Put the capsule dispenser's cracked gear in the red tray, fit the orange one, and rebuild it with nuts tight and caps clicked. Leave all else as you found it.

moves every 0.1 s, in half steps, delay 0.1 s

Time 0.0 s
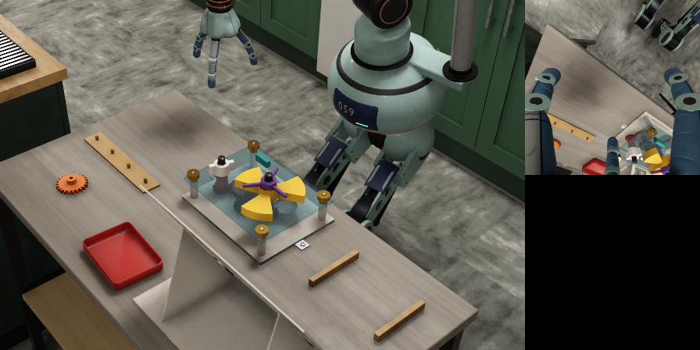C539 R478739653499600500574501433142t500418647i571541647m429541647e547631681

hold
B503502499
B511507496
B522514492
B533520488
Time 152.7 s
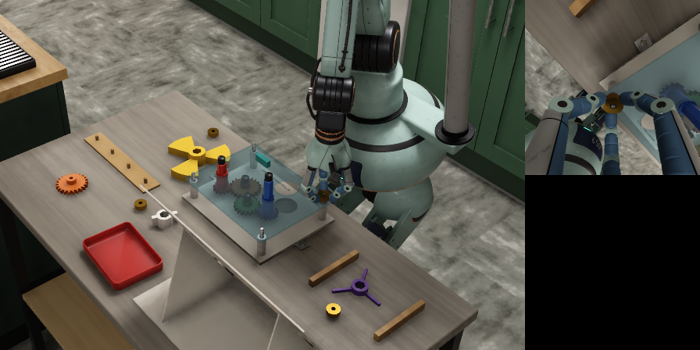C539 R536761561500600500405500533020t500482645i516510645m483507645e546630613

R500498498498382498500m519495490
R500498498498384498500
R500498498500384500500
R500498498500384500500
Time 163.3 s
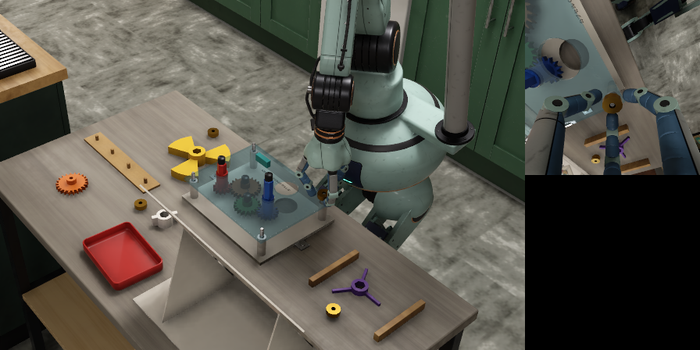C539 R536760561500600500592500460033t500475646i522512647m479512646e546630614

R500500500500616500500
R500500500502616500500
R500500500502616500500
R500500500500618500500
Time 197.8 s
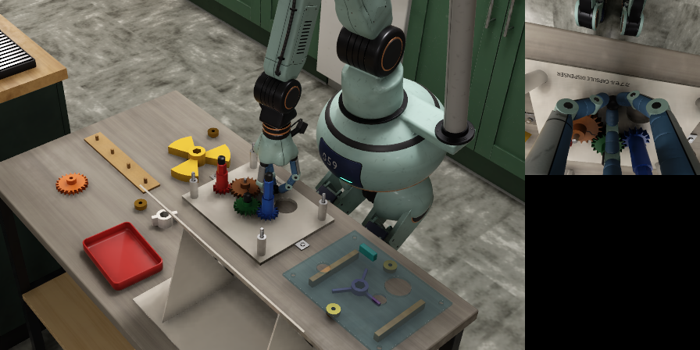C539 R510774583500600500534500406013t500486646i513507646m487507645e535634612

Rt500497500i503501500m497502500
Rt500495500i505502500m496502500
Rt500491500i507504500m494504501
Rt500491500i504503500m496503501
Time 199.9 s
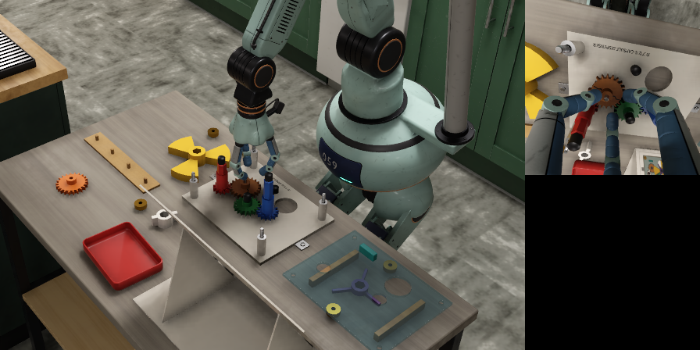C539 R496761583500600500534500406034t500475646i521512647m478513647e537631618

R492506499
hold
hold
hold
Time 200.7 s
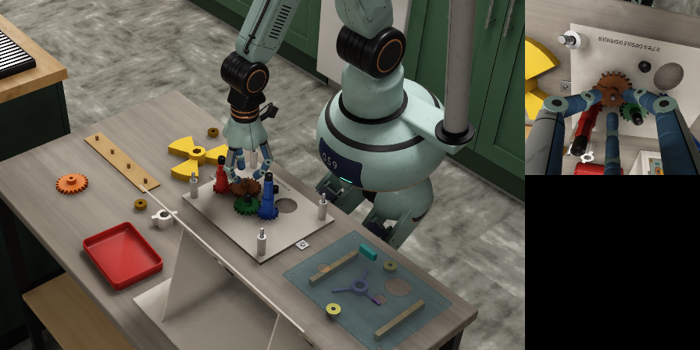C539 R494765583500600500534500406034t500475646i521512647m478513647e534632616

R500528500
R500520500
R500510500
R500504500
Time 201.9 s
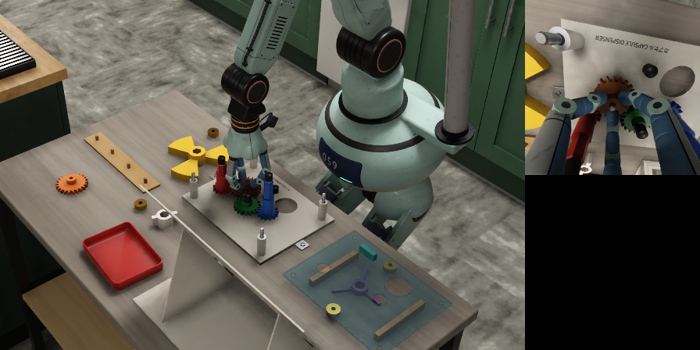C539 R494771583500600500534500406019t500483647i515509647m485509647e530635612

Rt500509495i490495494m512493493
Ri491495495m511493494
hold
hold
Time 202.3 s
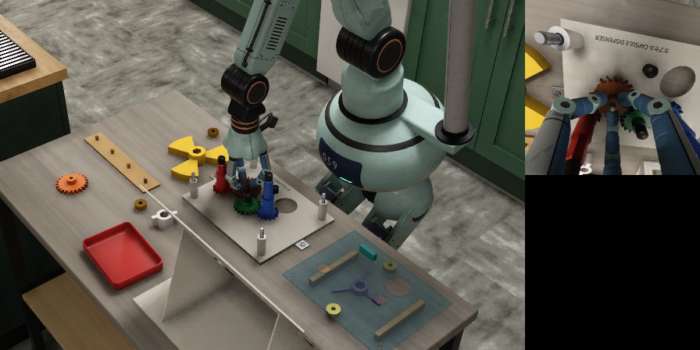C539 R494771583500600500534500406016t500484646i514508646m486508646e530635612

R500482500
R500464500
R500452500
R500446500
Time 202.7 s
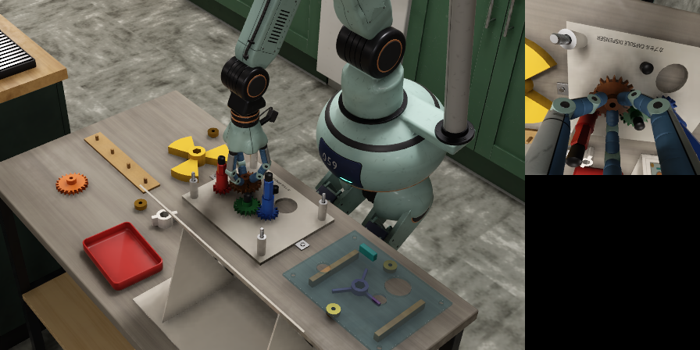C539 R494766583500600500534500406016t500484646i514508646m486508646e533633614

R500432500
R498418498
R493418491
R479432482
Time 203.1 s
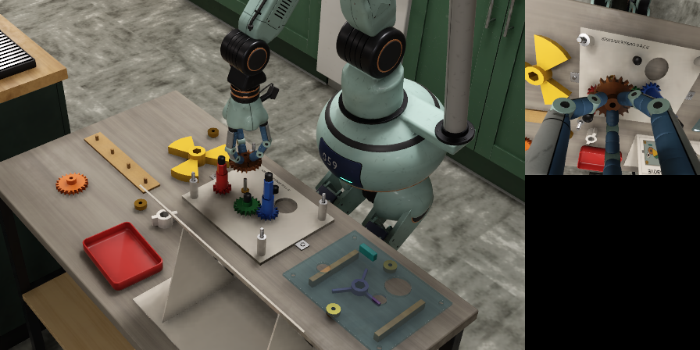C539 R494750582500600500534500406016t500484646i514508646m486508646e542629622

R458464465
R442496448
R429516435
R425524432
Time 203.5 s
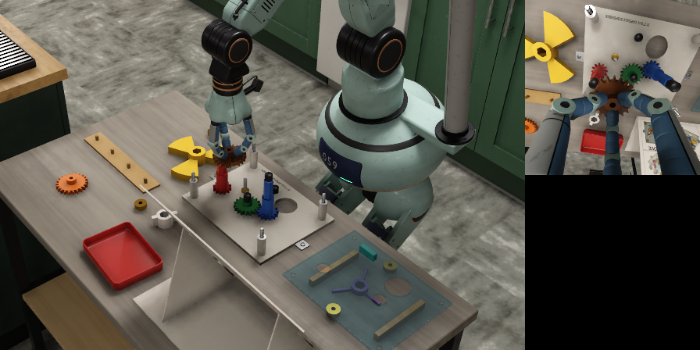C539 R482744572500600501534501406016t500484646i514508646m486508646e536632617

R423528432
R423528432
R421528430
R423526432
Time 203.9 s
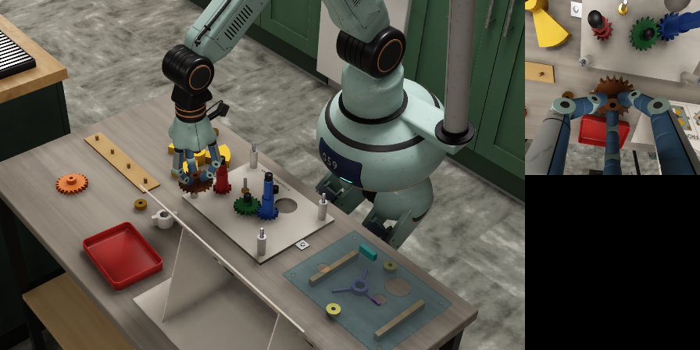C539 R466749559501600501534501406016t500484646i514508646m486508646e524640607

R423526432
R423528432498500502500i492495496m510493494
R423528432
R423526432
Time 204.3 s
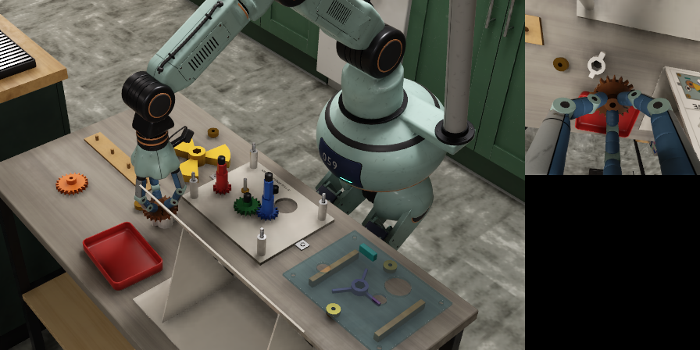C539 R447756542501600501534501406016t500484646i514508646m486508646e508660593

R428524437
R440522447
R460522465
R481520485
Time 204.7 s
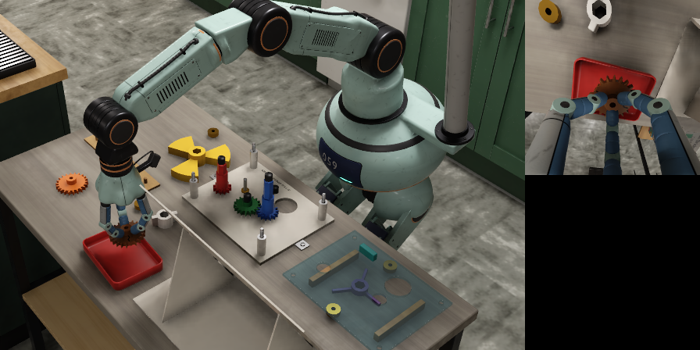C539 R435760531501600501534500406016t500484646i514508646m486508646e500677586

R494512494
R498504498
hold
hold
R498512500
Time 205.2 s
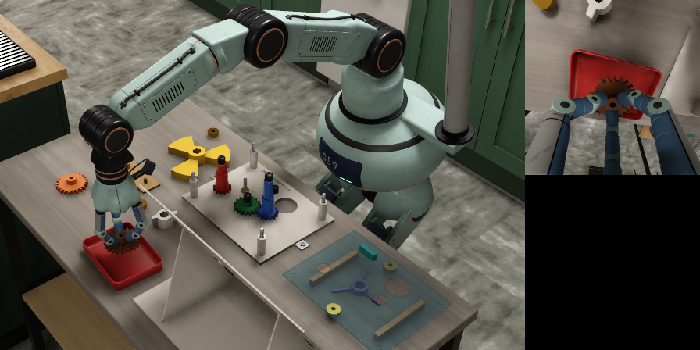C539 R434762530500600500534500406016t500484646i514508646m486508646e498682585

R496528500
R496538500
R498538500
R500532500
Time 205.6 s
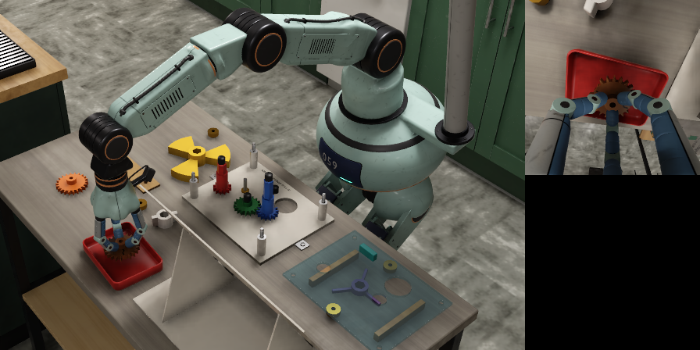C539 R433768530500600500534500406016t500484646i514508646m486508646e498685584

R502526500
R500514500
hold
hold
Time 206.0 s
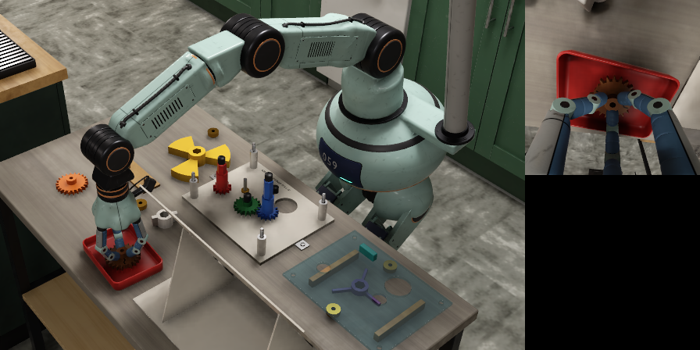C539 R433773530500600500534500406016t500484646i514508646m487507646e497687584

Rt500505498i496498498m505496497
Rt500499500i499500500m501500500
Rt500498500i502501500m498501500
Rt500496500i504502500m497502500
Rt500493500i506504500m493504500
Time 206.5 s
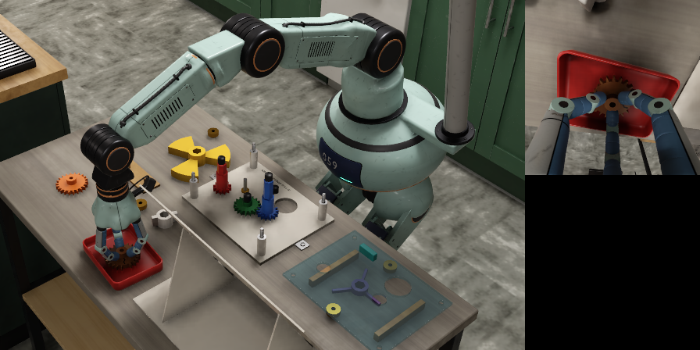C539 R433773530500600500534500406020t500482646i516508646m485508646e497687584

Rt500492500m492505500
Rt500493501m492505501
Rt500495501m494504501
hold
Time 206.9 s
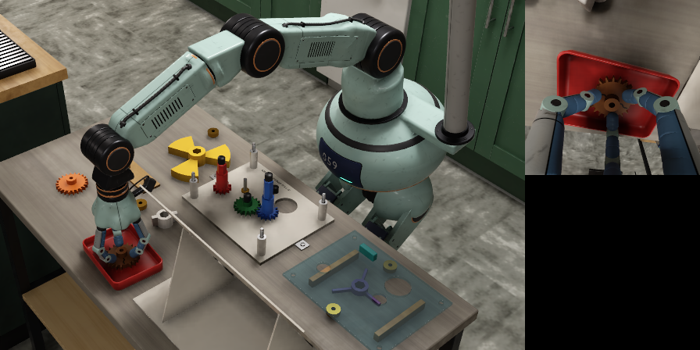C539 R433773530500600500534500406034t500474646i521512646m478513646e497687584

Rt500501500i498499500m501500500
Rt500506498i494497498m507496498
Rt500509497i490494496m511493496
Rt500509497i491495496m511493496
R500490500t500497502i505503502m496502502
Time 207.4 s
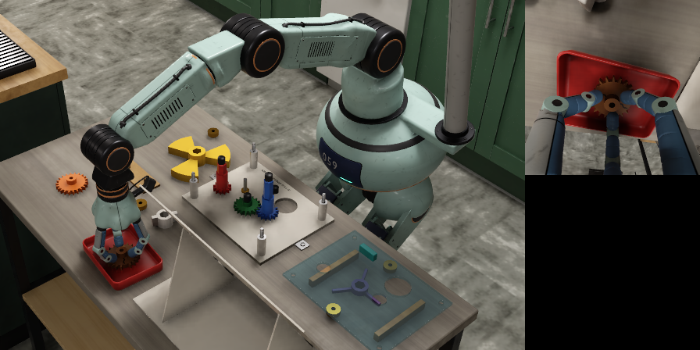C539 R433773530500600500534500406025t500478645i516509645m482510645e497687584

R500474500i509505503
R493468512t500494502i509506503m492505503
R486482521t500498500i504502501m497502501
R491494515
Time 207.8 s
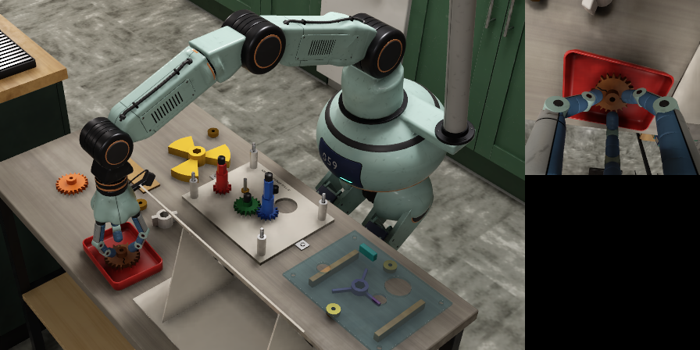C539 R433769531500600500534500406033t500475647i521512646m479512646e497685585

Ri499500500
hold
hold
R496494506
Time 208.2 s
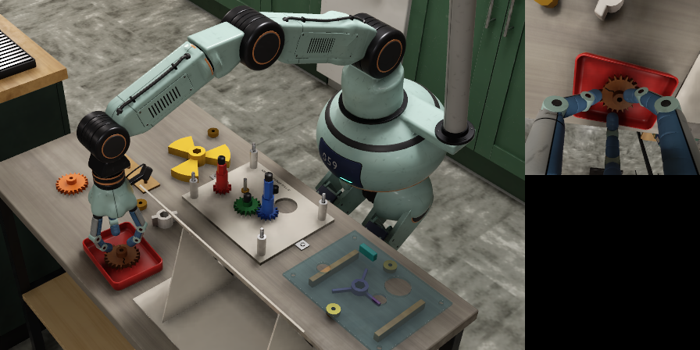C539 R431768533500600500534500406034t500475646i522513646m478513647e497684586

R491486515
R479486537
R466492558
R457496571
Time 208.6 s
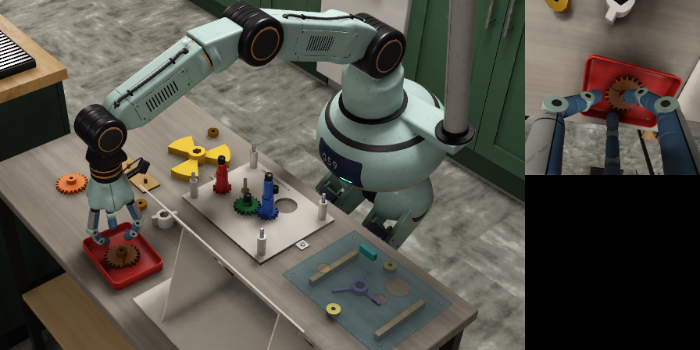C539 R429766537500600500534500406034t500475646i521513646m478513647e496682588

R450496579
R450496581
R448496584
R450496583
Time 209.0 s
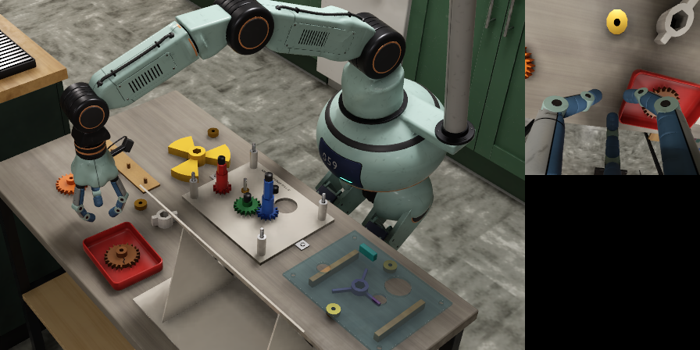C539 R419765554500600500534500406034t500475646i521513646m478513647e491680596

R450496583500500500500
R450496581
R448496582
R452496577
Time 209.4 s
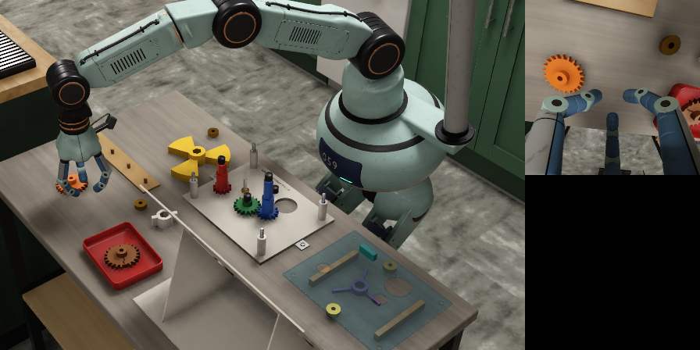C539 R407764572500600500534500406034t500475646i521513646m478513647e486682605

R459496567
R470504550
R482512529
R493512512
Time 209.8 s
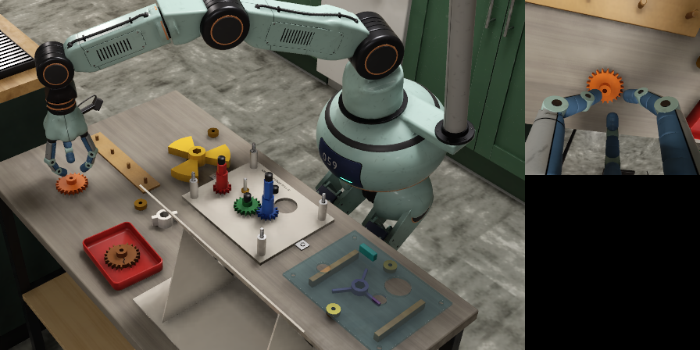C539 R399763587500600500534500406034t500475646i521513646m478513647e481687612

R498504502
hold
R500500500
hold
R498508500
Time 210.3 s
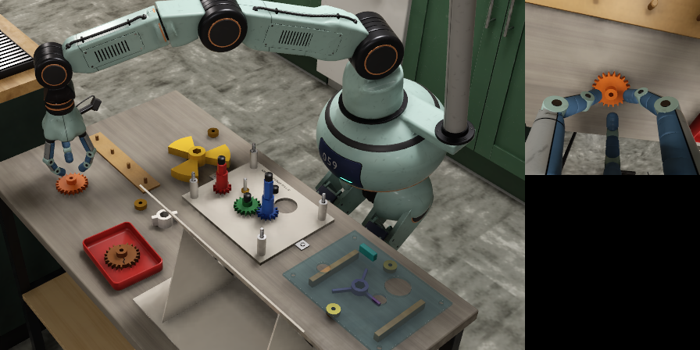C539 R397765588500600500534500406034t500475646i521513646m478513647e480689613

R496520498
R494528498
R494532498
R496530498
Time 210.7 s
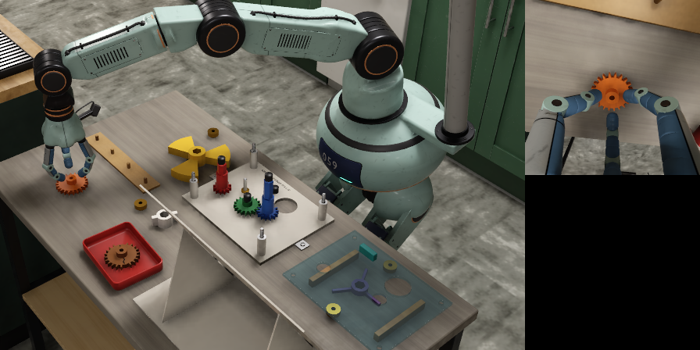C539 R396770588500600500534500406034t500475646i521513646m478513647e478693612

R500524498
R500514500
hold
hold
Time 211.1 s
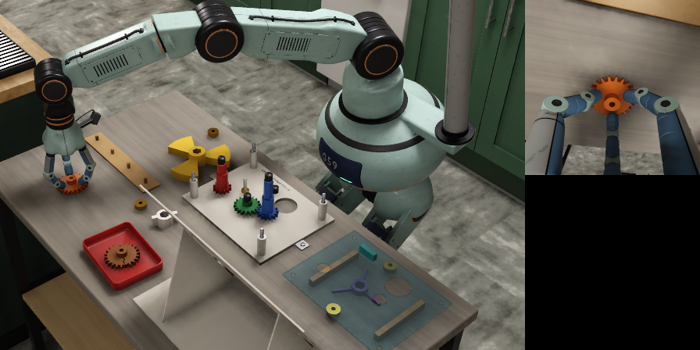C539 R396774588500600500534500406034t500475646i521513646m478513646e478695612

Rt500509500i492495500m508495500
Rt500502499i498498499m502498499
Rt500505498i493496497m507496497
Rt500508497i489494495m511494495
Ri489494496m511494496
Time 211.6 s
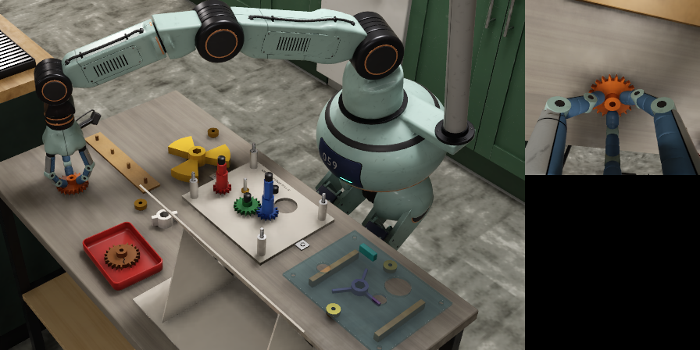C539 R396774588500600500534500406022t500480645i516509645m484509645e478695612

Ri492495497
Rm507496497
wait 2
R502484500
R506464500
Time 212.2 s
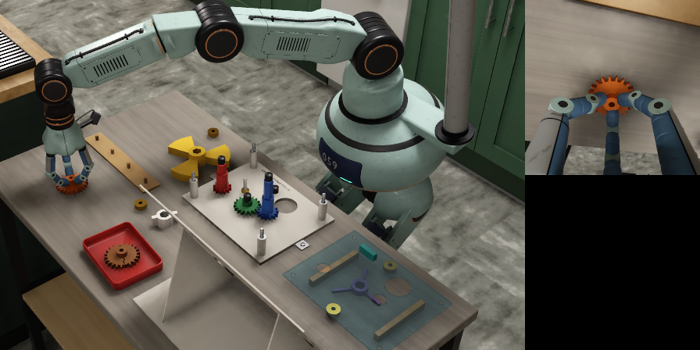C539 R396774588500600500534500406016t500482645i513508645m487508645e478694612

R522446500
R542440497
R569448495
R590464497
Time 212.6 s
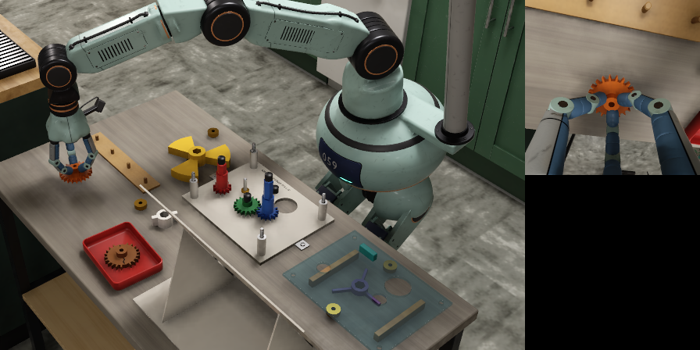C539 R401764588500600500534500406016t500482645i513508645m487508645e483682612

R601472495
R603476495
R600476497
R601476495
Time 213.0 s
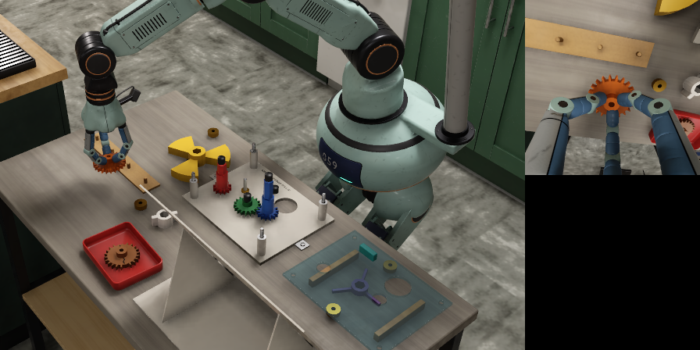C539 R422757587499600500534500406016t500482645i513508645m487508645e498658612

R603476495
R603474495
R601474495t500506497i494495497m506496497
R599476495
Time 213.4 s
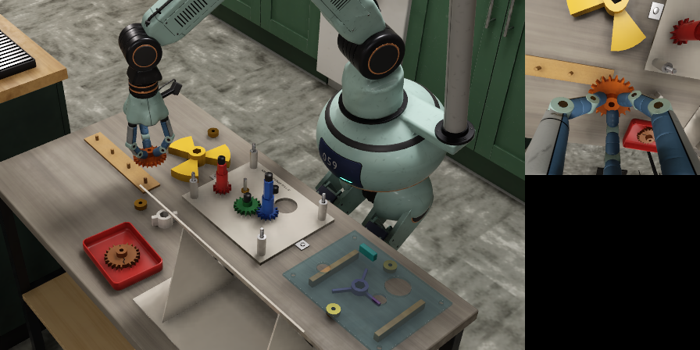C539 R445751585499600500534500406016t500482645i513508645m487508645e514643614

R601476495
R603474495
R601474495
R599476495
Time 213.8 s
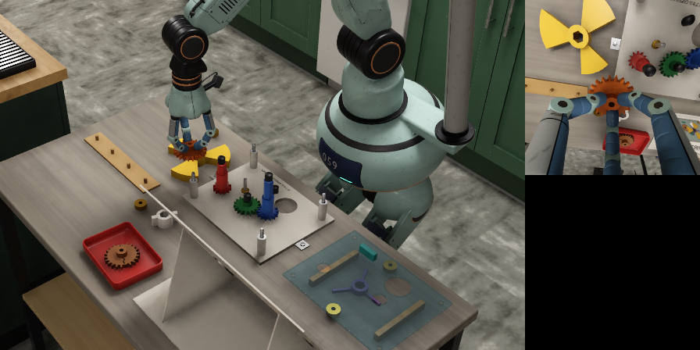C539 R467746584499600500534500406016t500482645i513508645m487508645e530633618

R595480495
R587488494
R565514495
R542540497
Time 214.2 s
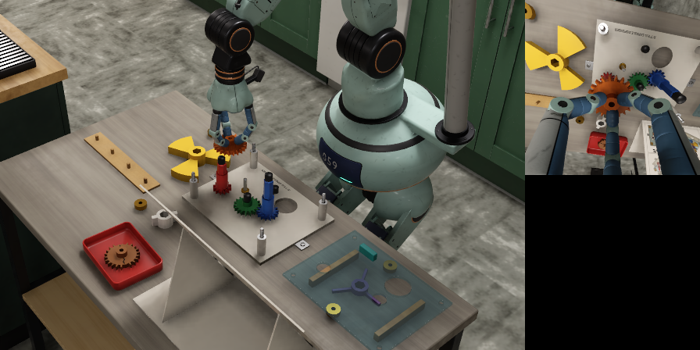C539 R488742583499600500534500406016t500482645i513508645m487508645e544627625

R520558497
R506566498
R500558500
R500542500
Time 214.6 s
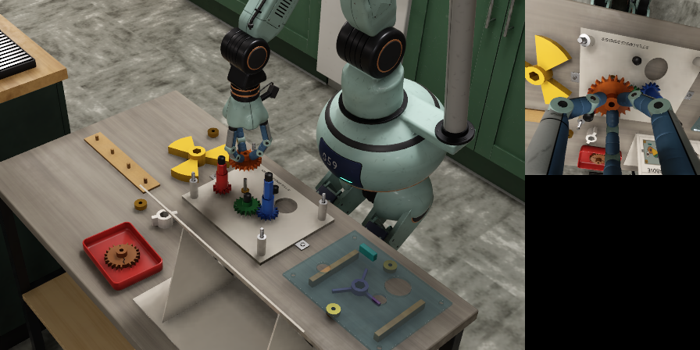C539 R494755583500600500534500406016t500482645i513508645m487508645e539630620

R500522500
hold
hold
hold
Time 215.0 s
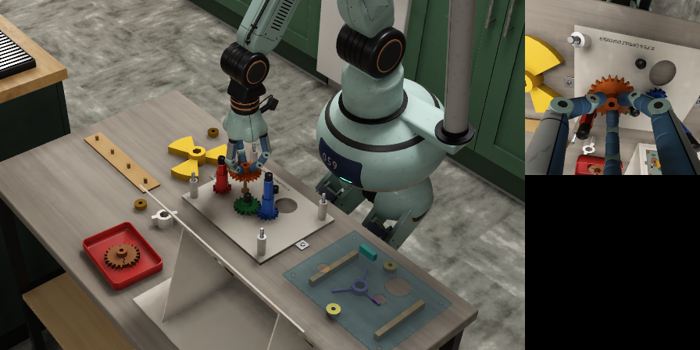C539 R494759583500600500534500406016t500482645i513508645m487508645e537631619

R500504500500510500500
R500508500500520500500
R500512500500520500500
R500516500500514500500
